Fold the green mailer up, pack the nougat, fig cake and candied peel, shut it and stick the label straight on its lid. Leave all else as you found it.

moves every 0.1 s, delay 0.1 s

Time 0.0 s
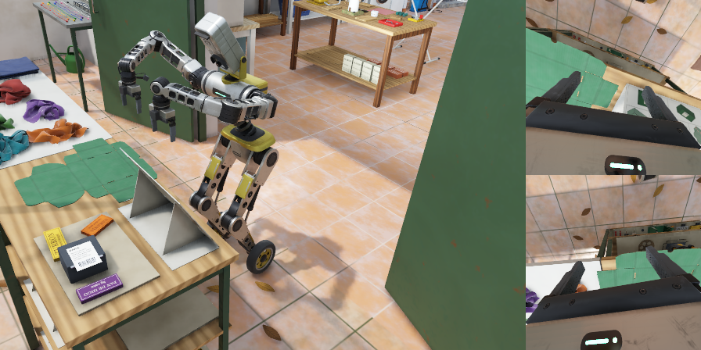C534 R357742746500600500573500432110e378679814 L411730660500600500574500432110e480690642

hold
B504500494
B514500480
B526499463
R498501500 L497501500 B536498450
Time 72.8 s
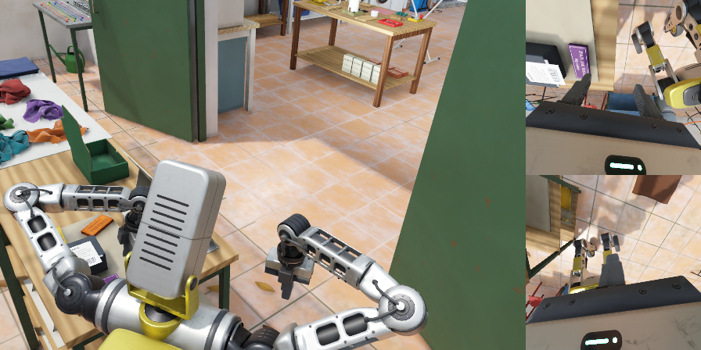C534 R526722447500600500596500471000e579672400 L417736479480597488552500414076e355682473

L501500500 B508501535
B506500526
B504500517
R501500499 L501500501 B501500508
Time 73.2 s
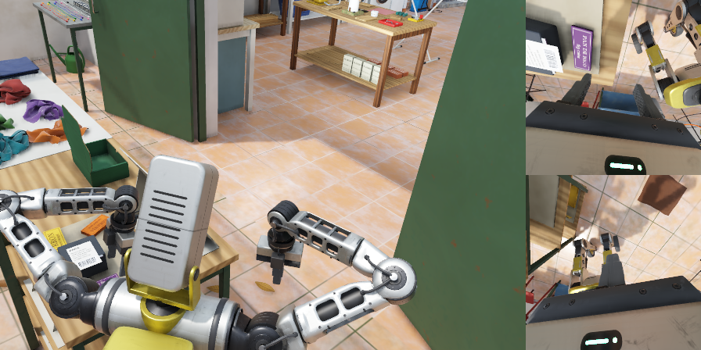C534 R521722457500600500598500481000e579672413 L410736478481597486560500420076e350682467

hold
hold
hold
L500500500
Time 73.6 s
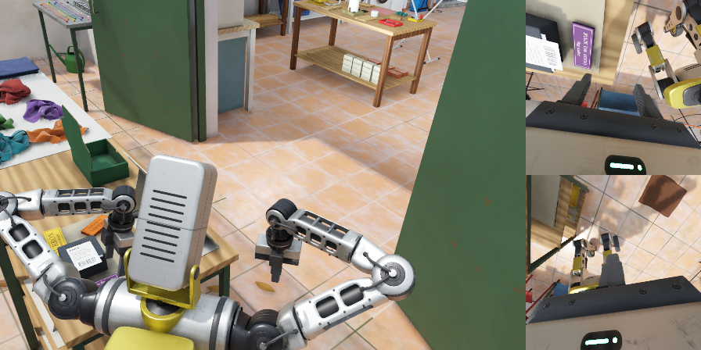C534 R521722457500600500598500481000e579672413 L409736478481597485561500420076e350682467

hold
hold
L493520518498500503500
L485540536496501506497
L482547542494501507500
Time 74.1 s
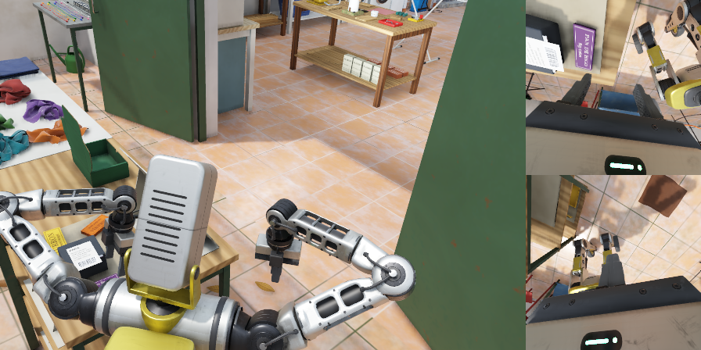C534 R521722457500600500598500481000e579672413 L407742483478596483561500420073e352686470

L483545540495501507500e516512521
L486538533497502506500
L489528525498502504500
L494515514
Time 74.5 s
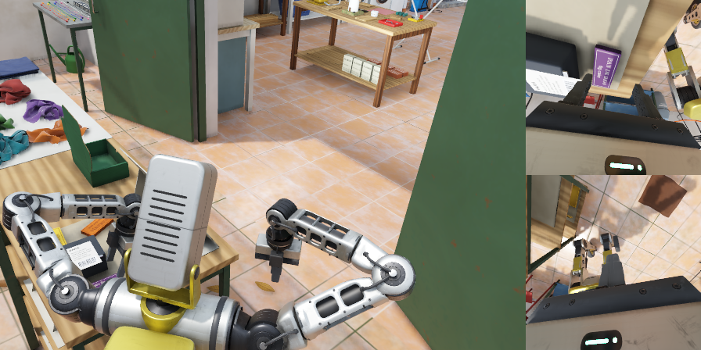C534 R521722457500600500598500481000e579672413 L400760499468592476559499419073e358691478

L498505505501500501500
hold
hold
L496510497500501500500
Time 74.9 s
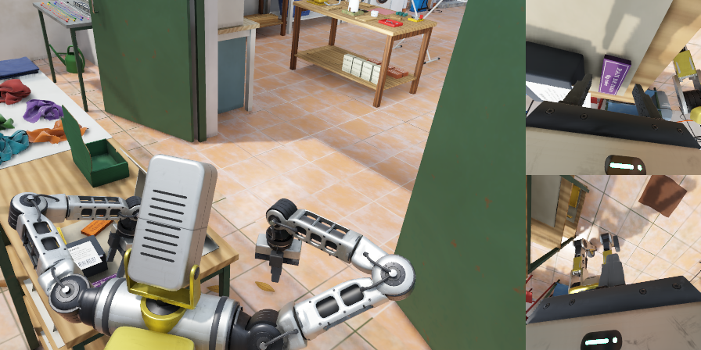C534 R521722457500600500598500481000e579672413 L399762501467591476559500419073e358691479

L492520494500502500500
L491524493
L492523494500501500500
L493520495500501500500
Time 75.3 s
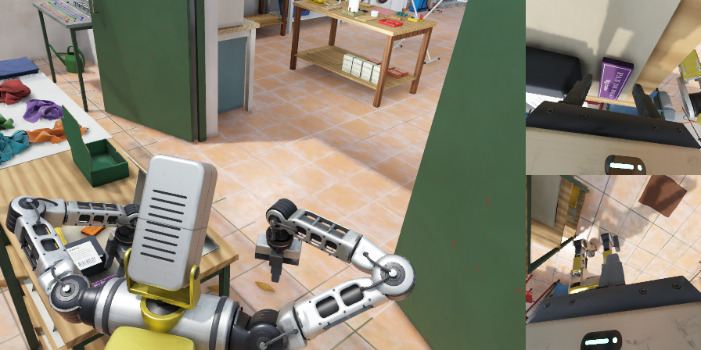C534 R521722457500600500598500481000e579672413 L396771499466591477557500418073e356695478

L494514496
L497507498
hold
hold
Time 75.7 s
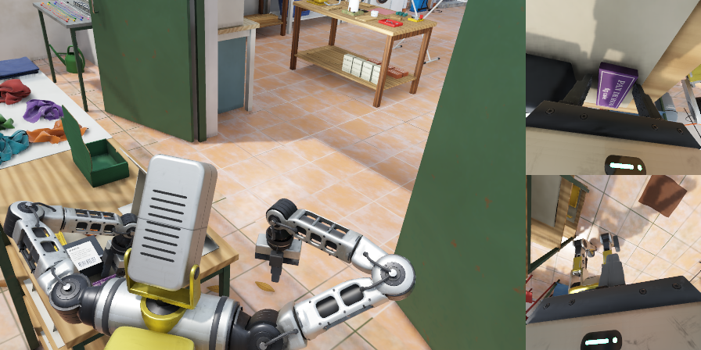C534 R521722457500600500598500481000e579672413 L394776497466591477557500418073e355697477

L500500500500500500493
hold
hold
L500500500500500500493
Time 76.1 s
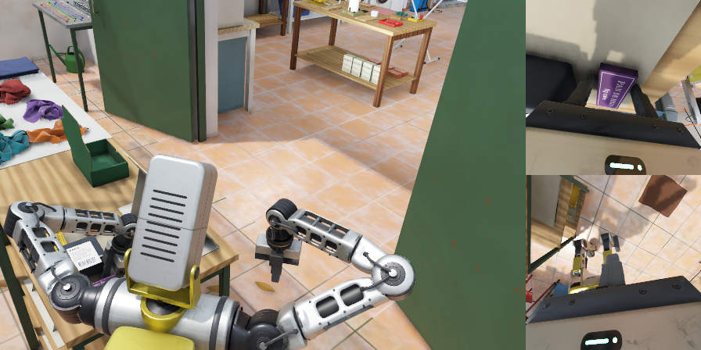C534 R521722457500600500598500481000e579672413 L394776497466591477557500418066e355697477

hold
L500500500500500500493
hold
hold
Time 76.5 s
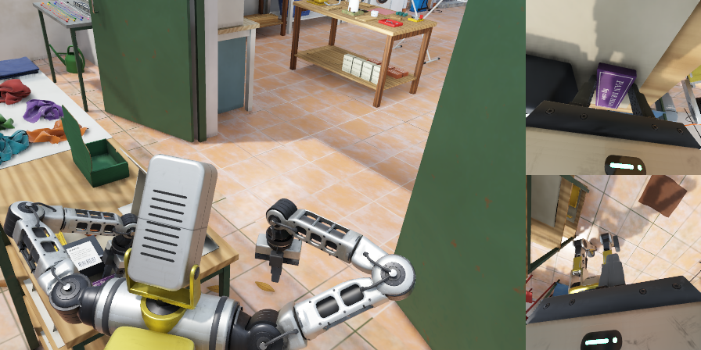C534 R521722457500600500598500481000e579672413 L394776497466591477556500417056e355697477

hold
L500500500500500500493
L500500500500500500504
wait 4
L508474502
L512448503500502500500e503477497
L499439500500505500500e494476487
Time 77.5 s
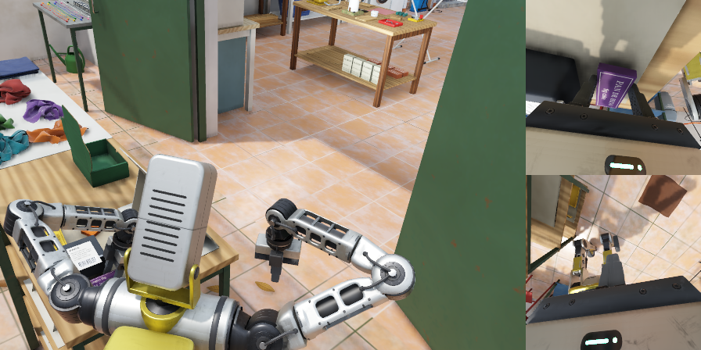C534 R521722457500600500598500481000e579672413 L397765498466592478556500417056e355692477

L481442498499508500500e482485477
L466451503499513500500e478493473
L458462511500518500500e478499472
L450478521500522501500e480507475
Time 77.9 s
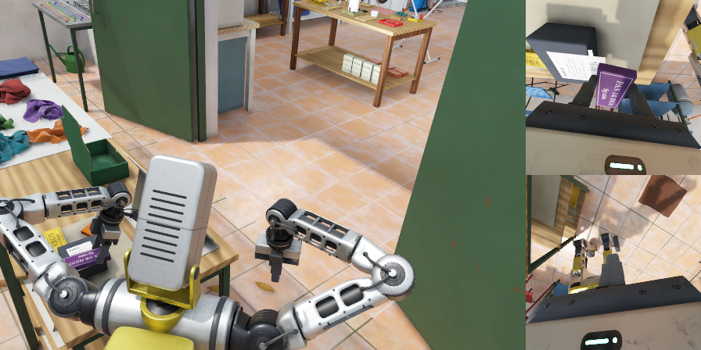C534 R521722457500600500598500481000e579672413 L384743500464592485538500408056e346689465

L445492530500525501500
L442498534500528501500
L443498535500530501500
L446498534500532501500
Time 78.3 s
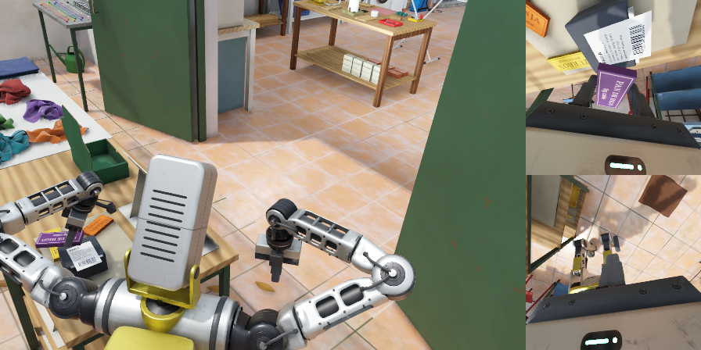C534 R521722457500600500598500481000e579672413 L360741514460592501498500400056e339695455

L450502532500534501500
L462514530501534501500
L476527528501534501500
L487536526501534501500
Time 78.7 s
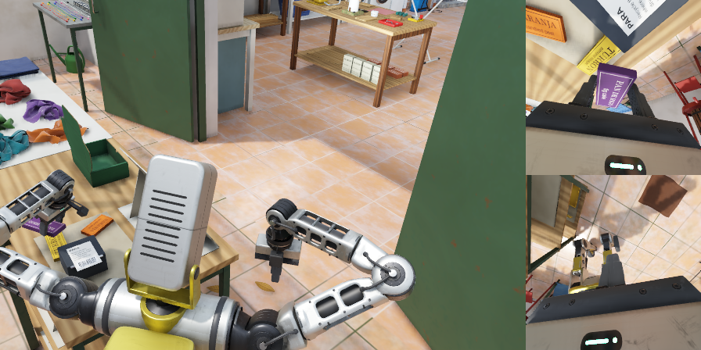C534 R521722457500600500598500481000e579672413 L343746527466592521449500414056e335701449

L493540523501533501500
L495534518501528500500
L497525513500521500500
L498514508500512501500
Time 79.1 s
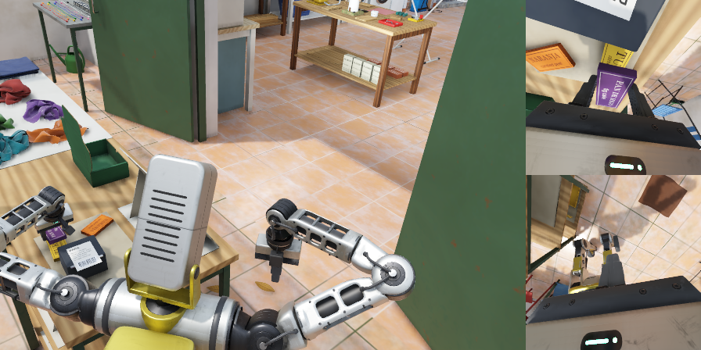C534 R521722457500600500598500481000e579672413 L341761535477592533418500443056e335704448

hold
L500500500
hold
L500502500
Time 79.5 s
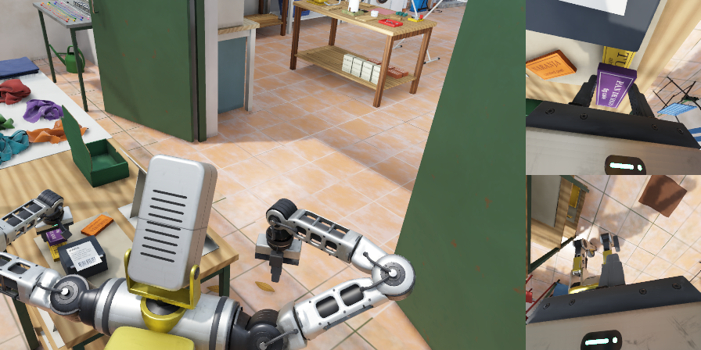C534 R521722457500600500598500481000e579672413 L341762536478591534416500445056e335704448

L500513500
L500524500
L500523500
L500516500500500500516
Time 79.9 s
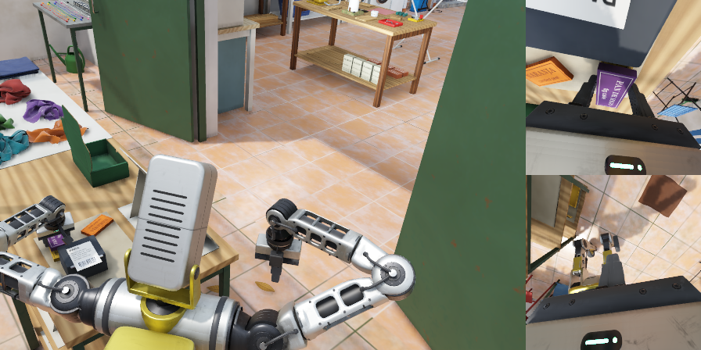C534 R521722457500600500598500481000e579672413 L341770536478591534416500445056e335705449

L500507500
hold
hold
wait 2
L503479503501494497500
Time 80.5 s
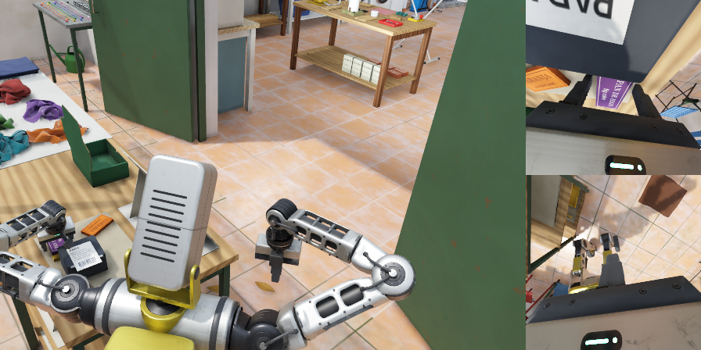C534 R521722457500600500598500481000e579672413 L341772536478591534416500445072e335705450

L506462508503486493500
L511471514504476488500
L513489518505468485500
L514498521505465484500
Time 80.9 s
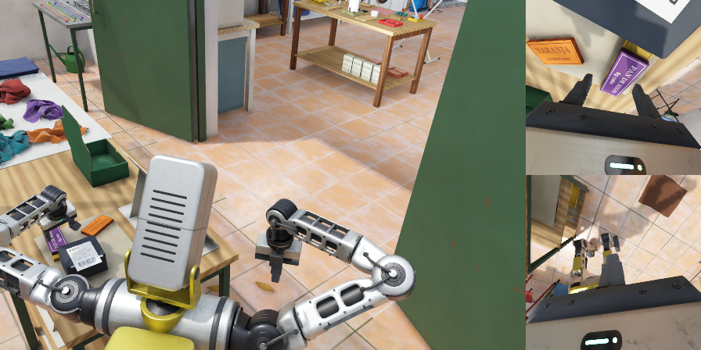C534 R521722457500600500598500481000e579672413 L345761542482593532441516421072e337702454

L515501521505464483500
L516501520504463483500
L515501520503463484500
L514502521503464484500
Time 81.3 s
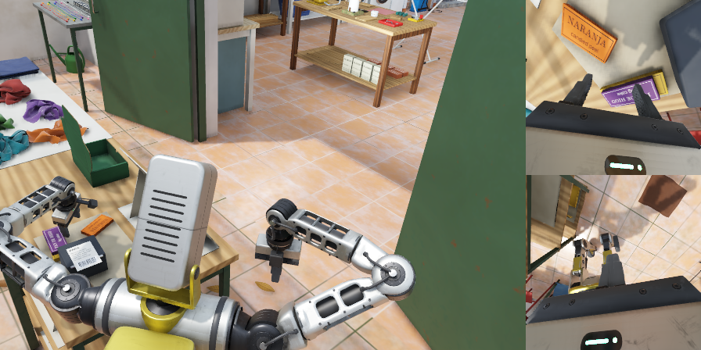C534 R521722457500600500598500481000e579672413 L352761551489595529498529404072e344700465

L515502521503464484503
L515501520501463485500
L515500520501463485500
L515501520500463485500
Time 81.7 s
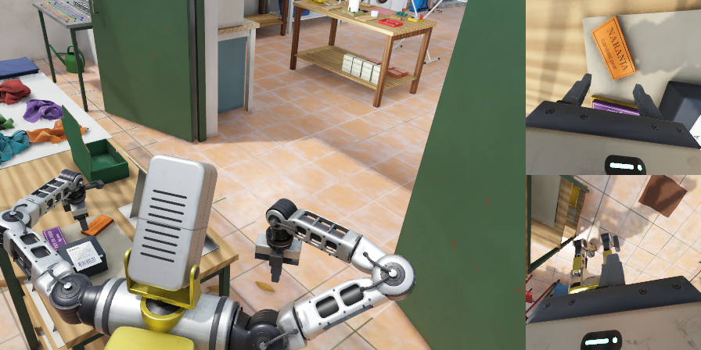C534 R521722457500600500598500481000e579672413 L359762560496596527556524421075e351701474

L514501520500464486500
L512501517500470488500
L509501512500478491500
L504501506500488496500
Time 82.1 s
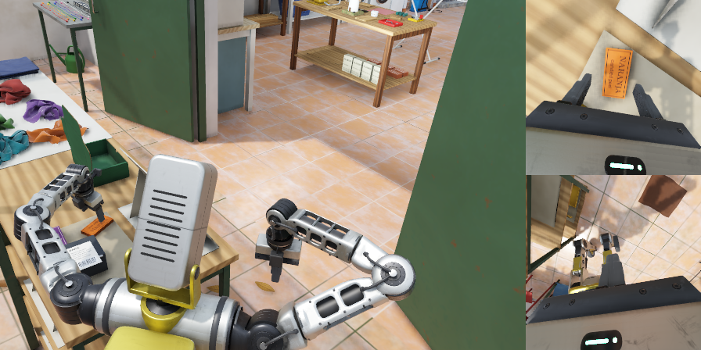C534 R521722457500600500598500481000e579672413 L364762567502597526589510455075e359702482

hold
L500499500500500500500
hold
hold
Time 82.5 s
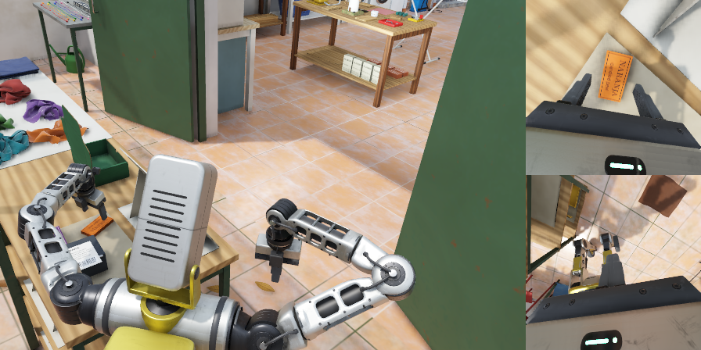C534 R521722457500600500598500481000e579672413 L364762568502597525590509458075e360702482

L500511501
L500521501
L500525501
L500523500
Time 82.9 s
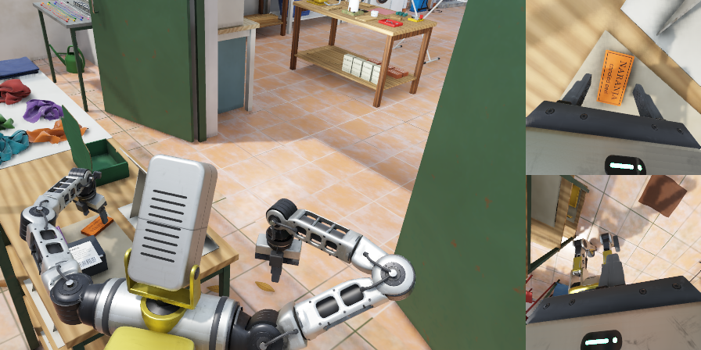C534 R521722457500600500598500481000e579672413 L364770568502597525590509458075e361705483

L500519500
L500514500e502503502
L500508500
hold
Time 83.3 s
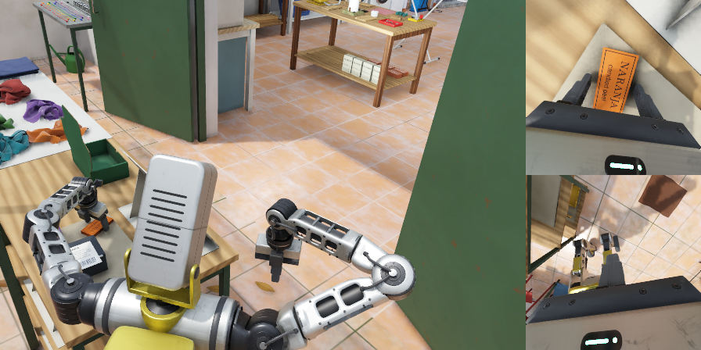C534 R521722457500600500598500481000e579672413 L364776568502597526590509458075e362708484

hold
L500500500500500500493
hold
hold
L500500500500500500493
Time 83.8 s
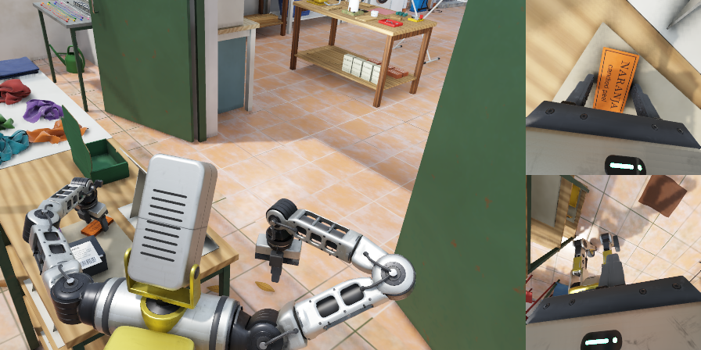C534 R521722457500600500598500481000e579672413 L364776568502597526590509458068e362708484

hold
L500500500500500500493
hold
L500500500500500500493
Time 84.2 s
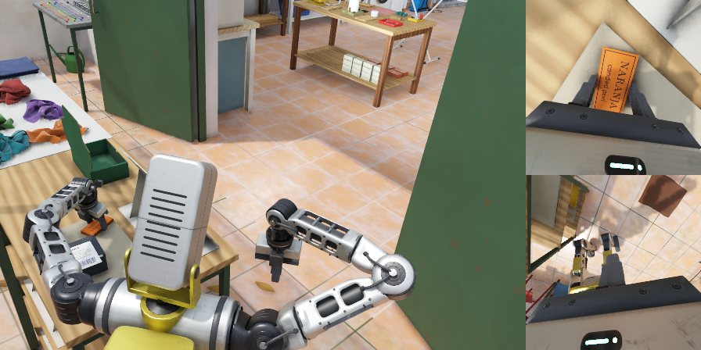C534 R521722457500600500598500481000e579672413 L364776568502597526590509458056e362708484

hold
hold
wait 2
L495476496500495499500
L489455490500488499500
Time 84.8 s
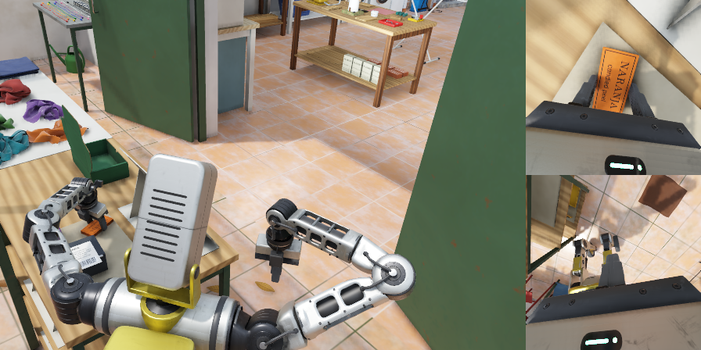C534 R521723457500600500598500481000e579672413 L363772568502597526592508461056e360706482

L480462481499479498500
L472483474498471497500
L468494471499467497500
L469495470500466497500
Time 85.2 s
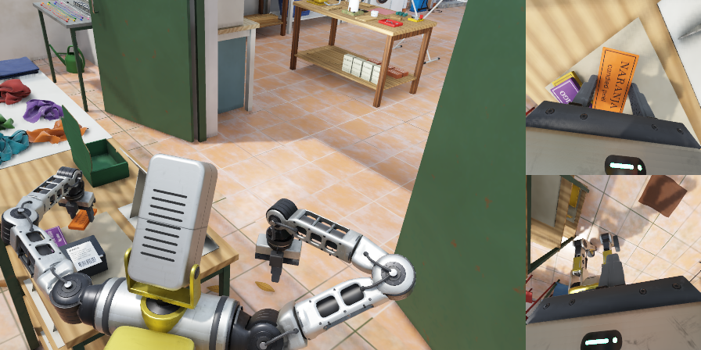C534 R521722457500600500598500481000e579672413 L352762557495597524600505500056e349700472

L469494470500466498500
L470494472500468498500
L475496477501473498500
L481497482501480499500
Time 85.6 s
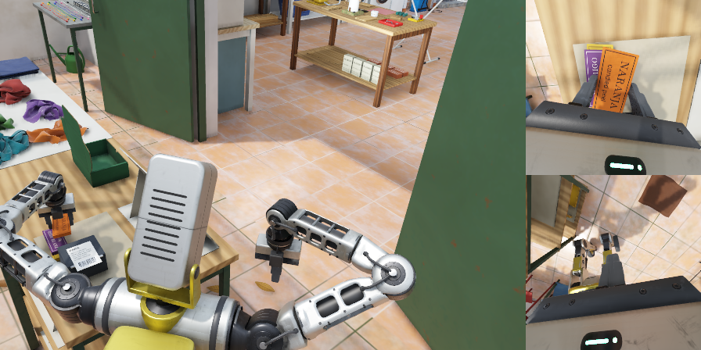C534 R521722457500600500598500481000e579672413 L339759545488597521589501546056e341701462

L490498490500489500500
hold
hold
hold
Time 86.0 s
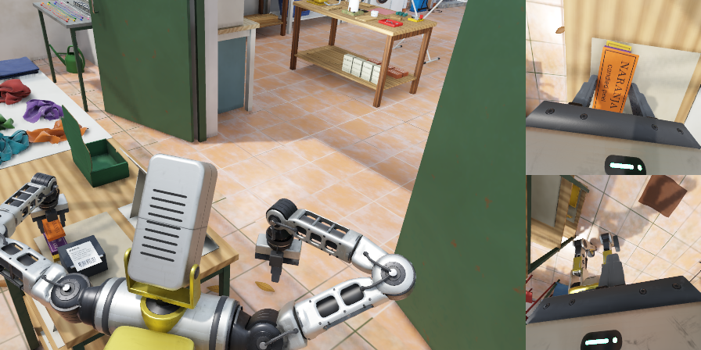C534 R521722457500600500598500481000e579672413 L337759543486597520584501555056e340701460

hold
L500513500
L500526500
L500524500e501503502
L500515500500500499516e501501501
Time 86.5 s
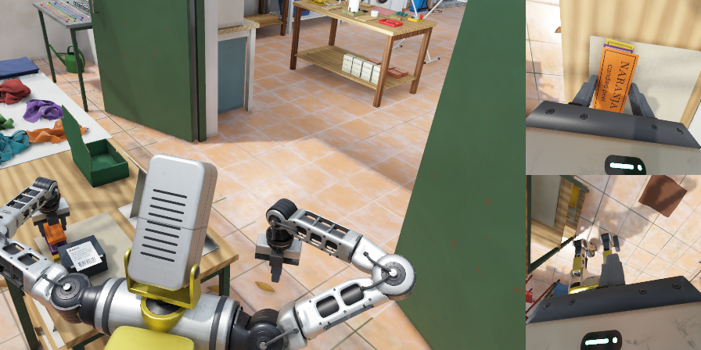C534 R521722457500600500598500481000e579672413 L337766542486597520584501555056e340702460

L500507501e501500500
Le501498500
L500500500
hold
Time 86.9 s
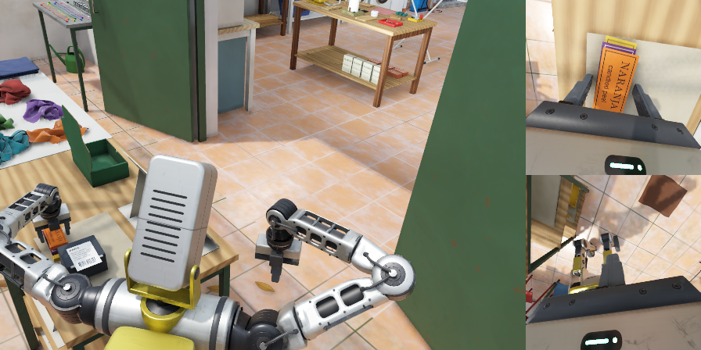C534 R521722457500600500598500481000e579672413 L337769543487597520584500555072e341702461

hold
hold
L500510500
L500519500
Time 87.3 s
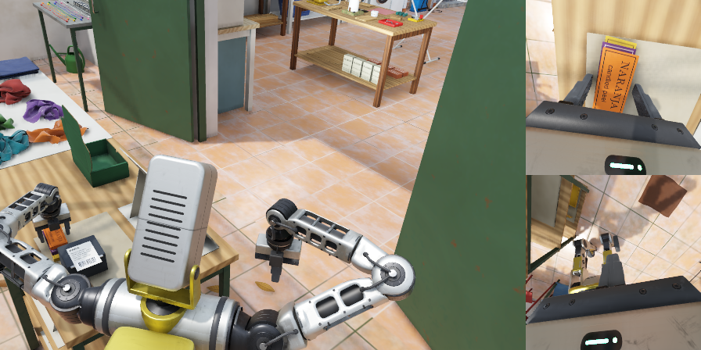C534 R521722457500600500598500481000e579672413 L337770543487597520584500555072e341702461

L500518500
L500513500
L500507500
hold
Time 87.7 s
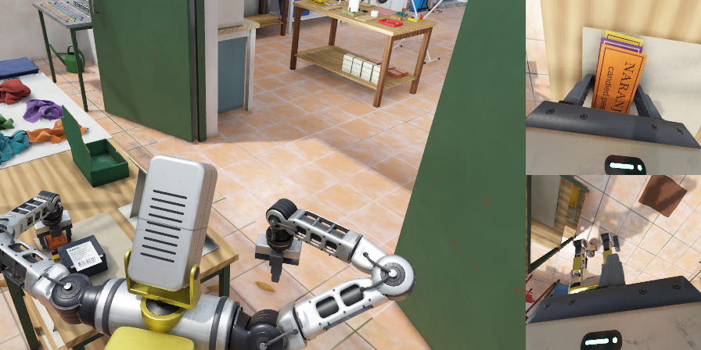C534 R521722457500600500598500481000e579672413 L337777543487597520584500555072e342704462

hold
L500499500500500501460
L500499500500500501460
L500500500500500500460
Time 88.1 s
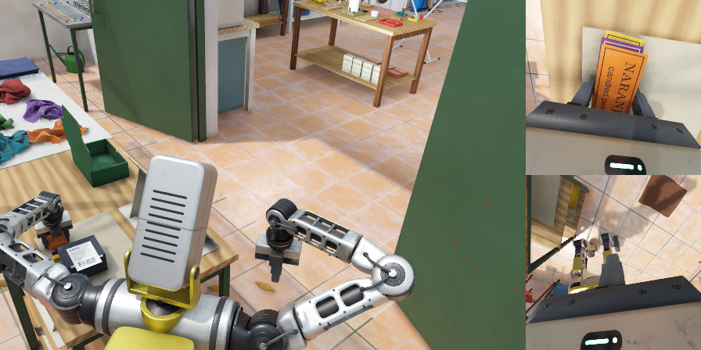C534 R521722457500600500598500481000e579672413 L337776543486597520584501555056e342704462

L500500500501500500490
L500500500500500500490
L500500500500500500490
hold
hold
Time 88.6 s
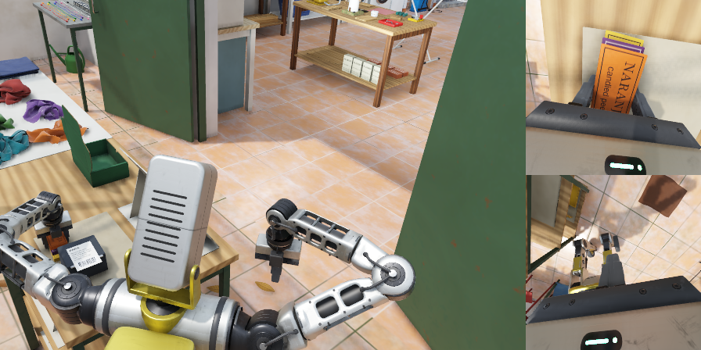C534 R521722457500600500598500481000e579672413 L337776543486597520584501555056e341704462

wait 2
R500500501500487500516 L502472501
R500500501500473500531 L506445503500498500500
R501500500500469500500 L519437509501495500500
R501501501500470500509 L530443514500492500500
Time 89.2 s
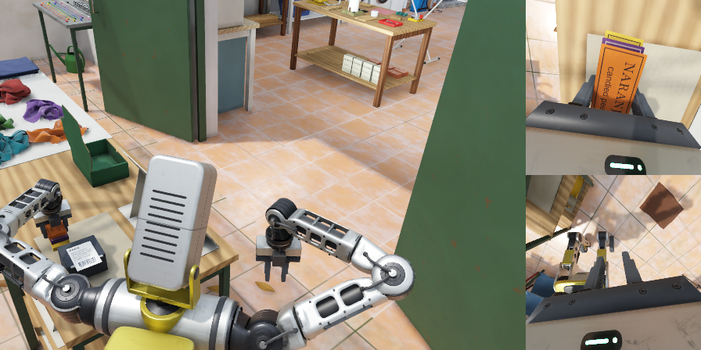C534 R521722457500600500599500514031e579674415 L340759544486597520582500558056e342700462

R501501502500476500500e501502502 L538448518500489500500
R501500501500482500500 L542451517500488500500
R500500500500490500500 L544454507500488500500
L544460493500487500500e514478508
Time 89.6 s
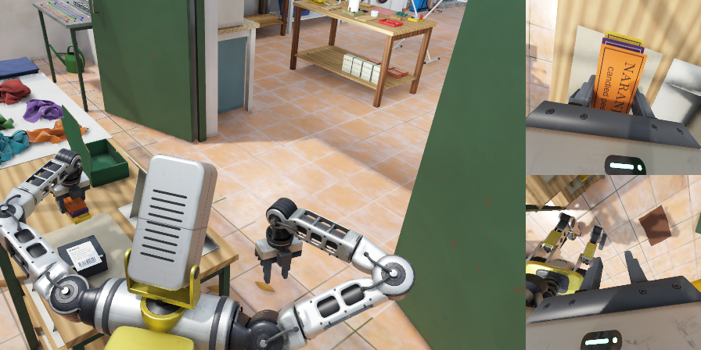C534 R521723458500600500591500541040e579675416 L358737550482597517570500571056e350691471

L543469473500487500500
L540478457500488500500
L538483450500488500500
L538485449500488499500
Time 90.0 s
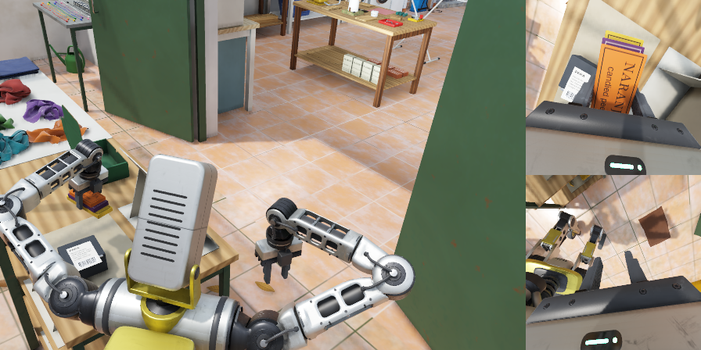C534 R521723458500600500591500541040e579675416 L376727534479597514555500584056e349686467

L536487447499488499500
L533490444499488500500e496492490
L531493442499488500500
L529495440499488500500
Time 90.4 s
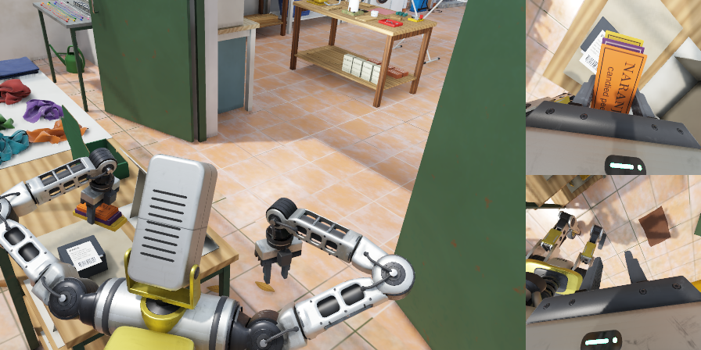C534 R521723458500600500591500541040e579675416 L392722509477597510538500592056e347683463

L528497440499488499500e500490493
L527497442499488499500e504482492
L523497451499490500500e506481495
L517498464499493500500e506486498
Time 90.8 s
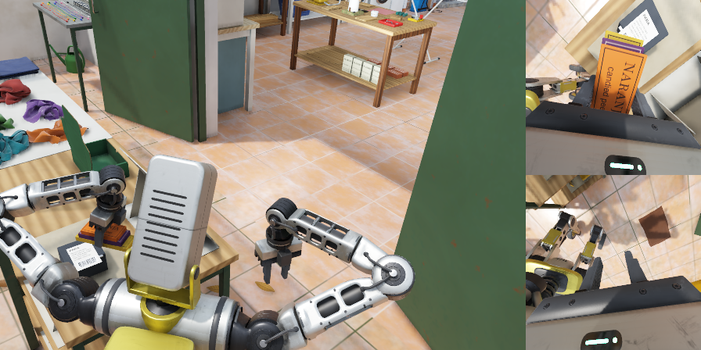C534 R521723458500600500591500541040e579675416 L403721485475597506522499598056e348676460

R500500500 L510499481
L504500494499499499500
L501500499
hold
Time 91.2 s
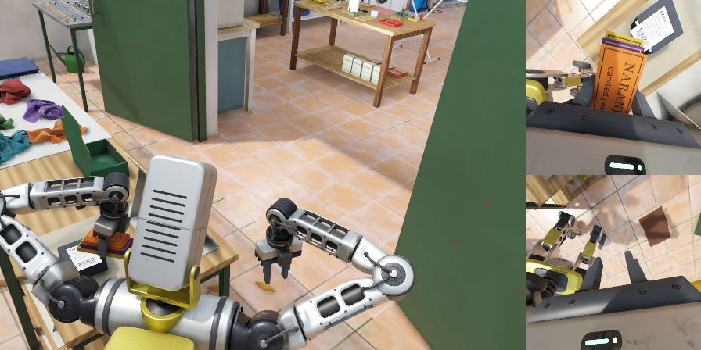C534 R521723458500600500591500541040e579675416 L405721480476597505519500598056e349675460

hold
B500500495
B499500486
B499500476
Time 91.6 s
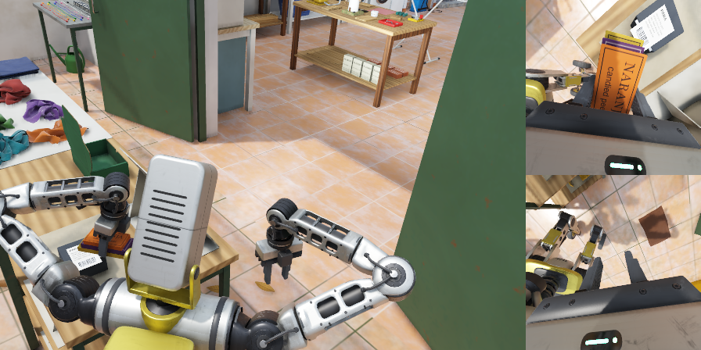C534 R522723457500600500592500539040e580675413 L407721481476597505521500598056e350675462

R501500499 B498500466
L501499500 B498500457
B498500449
L501499500 B497500442
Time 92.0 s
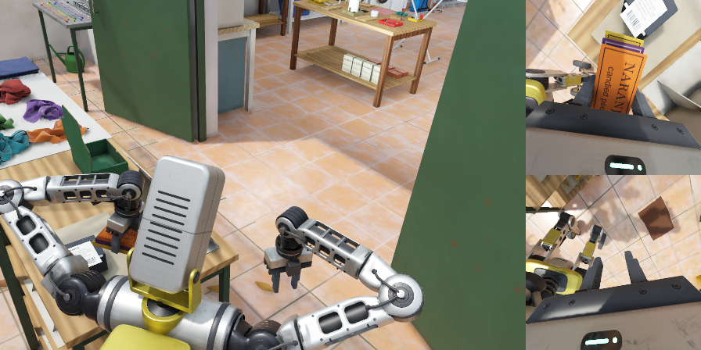C534 R529723447500600500596500527040e580675396 L417721486477597508533500594056e359675474

B497500436
B497500431
B497501427
R500500499 B496501424
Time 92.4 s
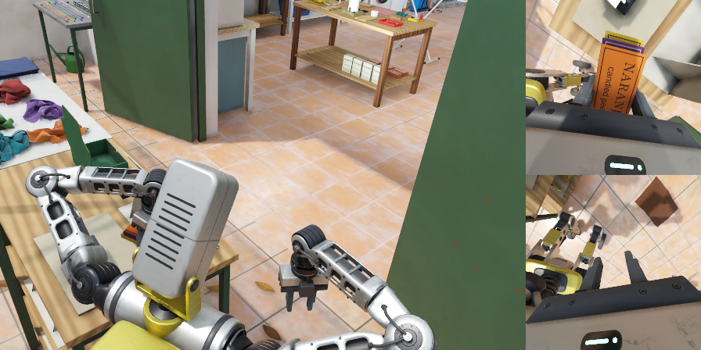C534 R537723429500600500600500506040e576675369 L436721491479597513552500585056e376675492

L500498500 B496500422
B496500421
R501500500 B496500422
B497500425
